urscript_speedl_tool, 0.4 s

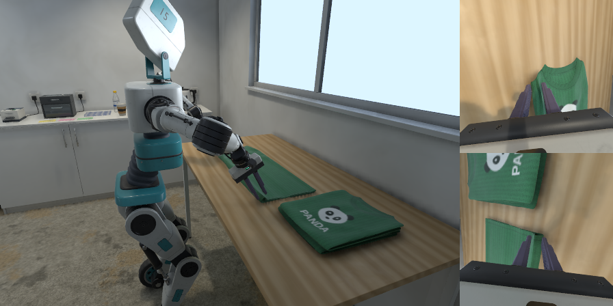R 125 518 950, 44 88 17, -83 47 -31, 28. L -95 517 1538, 43 89 16, 83 -46 31, 28. Base. Camera 1338, 0 34 94, 100 0 0

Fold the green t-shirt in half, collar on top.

speedl(in_tool([0.000, 0.000, -0.071, 0.00, -0.01, 0.00]), a=5) # right
rq_move(182) # right
speedl(in_tool([0.002, 0.000, -0.069, 0.00, 0.01, -0.02]), a=5) # left
rq_move(183) # left
set_base([0.000, 0.000, 0.000])
